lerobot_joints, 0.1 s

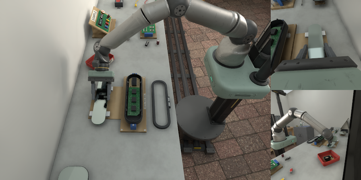R joints -8 60 0 67 62 62 63, 695 272 33, 1 79 -61, 100 -1 0, 58. Torso joints 505. Camera 533 724 709, 1 -59 -81, -100 -2 0
{"j1.pos": -8.1, "j2.pos": 60.0, "j3.pos": 0.4, "j4.pos": 66.6, "j5.pos": 61.6, "j6.pos": 62.2, "j7.pos": 63.4, "grip.pos": 52, "t1.pos": 505.3}

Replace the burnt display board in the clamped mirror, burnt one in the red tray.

{"j1.pos": -8.1, "j2.pos": 57.5, "j3.pos": 0.4, "j4.pos": 68.0, "j5.pos": 61.3, "j6.pos": 62.7, "j7.pos": 64.3, "grip.pos": 50, "t1.pos": 505.5}
